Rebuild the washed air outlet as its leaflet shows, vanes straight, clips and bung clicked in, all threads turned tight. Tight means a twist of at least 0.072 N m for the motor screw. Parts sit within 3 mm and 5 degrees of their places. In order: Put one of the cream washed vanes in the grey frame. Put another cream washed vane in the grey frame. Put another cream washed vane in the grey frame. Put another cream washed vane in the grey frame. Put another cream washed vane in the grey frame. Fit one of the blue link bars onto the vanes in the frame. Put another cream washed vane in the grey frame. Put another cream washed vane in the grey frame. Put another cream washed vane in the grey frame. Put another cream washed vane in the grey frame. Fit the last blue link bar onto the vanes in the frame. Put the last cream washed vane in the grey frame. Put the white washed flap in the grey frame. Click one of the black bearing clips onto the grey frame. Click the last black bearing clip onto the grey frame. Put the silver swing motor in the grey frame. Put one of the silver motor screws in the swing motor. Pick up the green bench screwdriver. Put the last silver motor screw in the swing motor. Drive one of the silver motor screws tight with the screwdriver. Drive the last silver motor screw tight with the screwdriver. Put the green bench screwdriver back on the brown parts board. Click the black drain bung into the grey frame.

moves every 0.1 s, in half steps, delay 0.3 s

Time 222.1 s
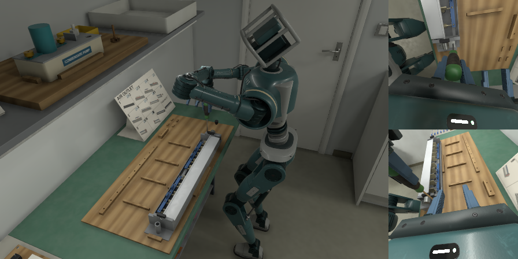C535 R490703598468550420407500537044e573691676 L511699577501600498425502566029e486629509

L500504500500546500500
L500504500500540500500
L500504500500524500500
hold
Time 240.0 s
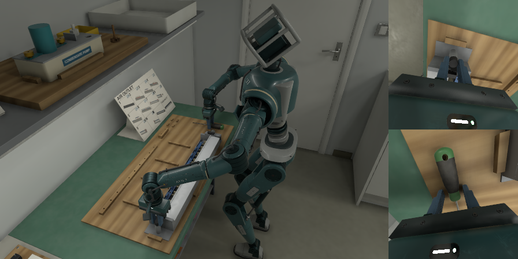C535 R518747609506600497461499408044e559687671 L457733425499600499407499536020e529660434

hold
hold
L500502500500500500514
hold
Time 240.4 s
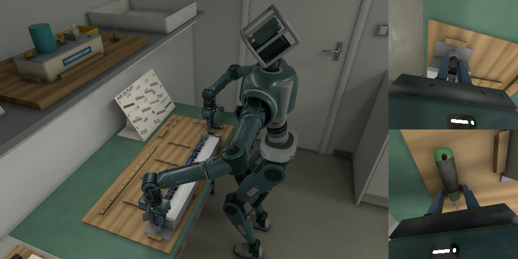C535 R517747609506600497461500408044e559687671 L457733425499600499407500536020e530661434

hold
hold
hold
hold
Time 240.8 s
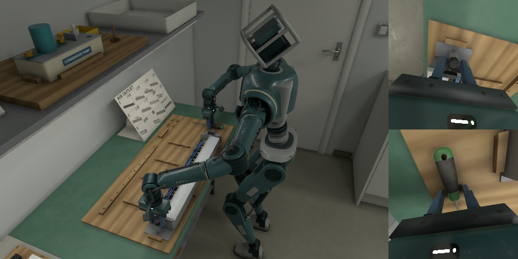C535 R517747609506600497461500408044e559687671 L457733425499600499407500536034e530661434

hold
R500476500 L500484500
R500446500 L498466499
R500414500 L500444500
R500394500 L500430500500500500540
R500386500 L500428500500500500540
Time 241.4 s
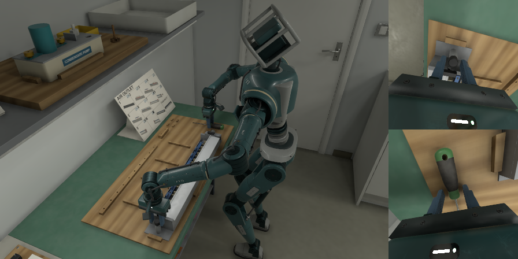C535 R517742609506600497461500408044e558684672 L457730425499600499407499536034e531661434

R500392500501500498536 L500436500500500497539
R501418498 L500452500
R501448498 L498470499500500500500
R500476500500500500500 L500486500
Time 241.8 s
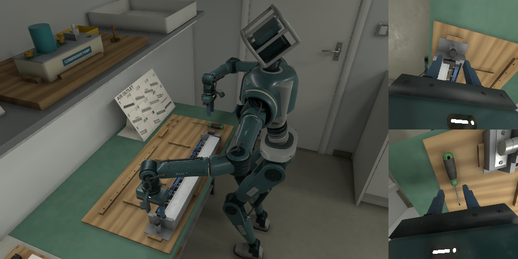C535 R517718609505600497461500408047e555674673 L457715425500600499407500536059e532661433

hold
hold
hold
hold
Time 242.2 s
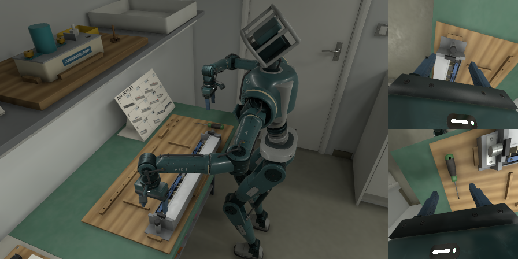C535 R518711609505600498461500408078e554671673 L457711425500600500407500536080e532661433

hold
hold
hold
hold
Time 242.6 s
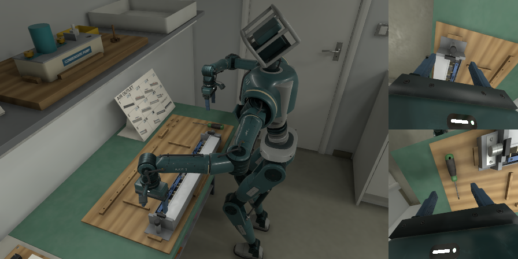C535 R518711609506600498461500408080e554671673 L457711425500600500407500536080e532661433

hold
hold
hold
hold
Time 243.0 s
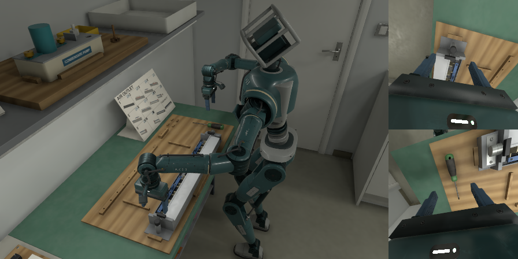C535 R518711609506600497461500408080e554671673 L457711425500600500407500536080e532661433

done
